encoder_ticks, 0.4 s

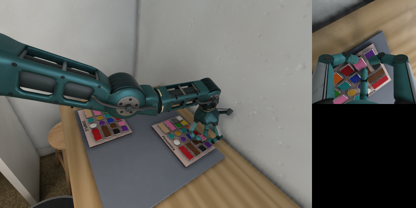R joints 8 58 36 13 -62 130, 712 -105 32, 2 -29 -96, -83 -54 15, 29, tips 0 -24 136, 18 10 135, -21 12 136. Torso joints 594. Base. Camera 283 -324 476, 47 66 -58, 86 -50 12
2134,2713,2452,2192,1344,3531,29,0,-24,136,18,10,135,-21,12,136,594,0,0,2048

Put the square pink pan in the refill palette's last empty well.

2134,2709,2449,2199,1351,3519,25,0,-22,136,18,10,135,-19,9,134,594,0,0,2048
